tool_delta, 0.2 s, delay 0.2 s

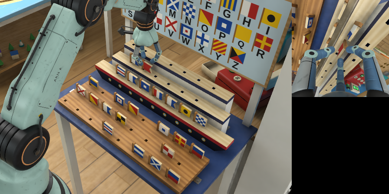R 16 802 1052, 3 100 4, 68 -5 73, 35, tips 0 -25 146, 22 13 146, -22 13 147. Base. Camera 1733, 2 69 72, 100 -2 0

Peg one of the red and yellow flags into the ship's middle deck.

R528425514499502499499t500500501i500500500m500500500 B500500500
